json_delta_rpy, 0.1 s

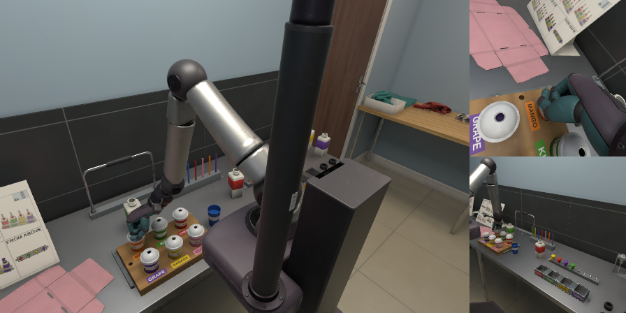R 424 230 94, -16 13 -98, 64 77 0, 0, tips 35 65 102, 21 42 64, 5 40 64, -10 38 59, -22 37 55. Base. Camera -253 426 828, 64 -57 -52, -64 -77 5

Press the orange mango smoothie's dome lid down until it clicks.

{"arm": {"position": {"x": -0.2, "y": -0.7, "z": -4.2}}}
